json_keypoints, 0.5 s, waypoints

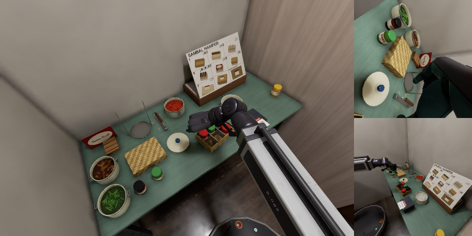R 601 -209 235, 46 -26 -85, 48 88 -1, 40, tips 15 7 122, 15 88 122, 6 36 86, -8 31 78, -18 32 70. Base. Camera 320 120 847, 49 -40 -77, -72 -68 -11
{"arm": {"points": [545.2, -177.2, 336.6, 586.4, -235.2, 235.5, 615.0, -182.8, 234.7], "thumb": [14.6, 7.3, 122.0], "index": [15.0, 88.0, 122.4], "middle": [6.2, 36.0, 86.3], "ring": [-8.4, 31.3, 78.3], "little": [-18.2, 32.4, 70.3]}, "base": [0.0, 0.0, 0.000]}

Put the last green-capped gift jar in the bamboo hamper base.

{"arm": {"points": [575.9, -19.7, 278.1, 635.8, -59.5, 177.6, 645.3, -0.9, 177.5], "thumb": [14.6, 7.4, 122.0], "index": [14.8, 87.6, 122.8], "middle": [6.2, 36.1, 86.4], "ring": [-8.4, 31.2, 77.1], "little": [-17.8, 32.9, 70.5]}}
